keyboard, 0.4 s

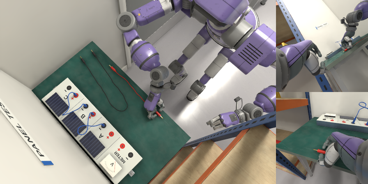R 94 1122 225, 36 86 -37, -72 0 -69, 10, tips 18 29 107, 18 65 108, 7 43 74, -10 40 66. L 326 1081 165, -77 58 -27, 55 82 18, 11, tips 18 -29 106, 18 -66 107, 6 -43 74, -10 -40 66. Base. Camera 1123, -1 96 29, 100 1 0

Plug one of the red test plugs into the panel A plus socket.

R> f4 x1
